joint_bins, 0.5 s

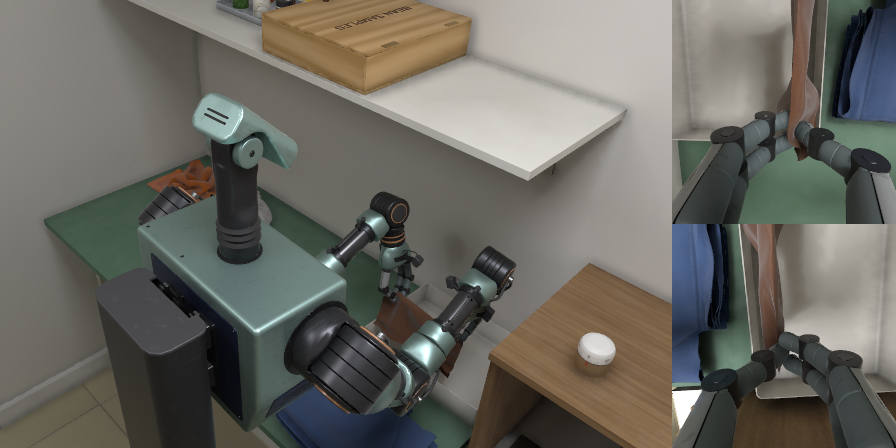R joints 34 -13 80 1 -112 6, 576 -97 187, 1 21 -98, 100 3 2, 0, tips 0 -5 146, 12 4 147, -12 6 147. L joints 33 -14 81 1 -112 8, 574 88 186, 2 -23 -97, -100 -1 -2, 0, tips 0 18 144, 12 3 144, -12 3 145. Torso joints 786. Base. Camera -388 -652 1243, 57 58 -58, 73 -68 4

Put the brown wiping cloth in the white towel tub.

138 126 97 115 128 130 0 128 128 128 128 128 128 128 128 128 136 126 99 119 127 136 0 128 128 128 128 128 128 128 128 128 128 128 128 128
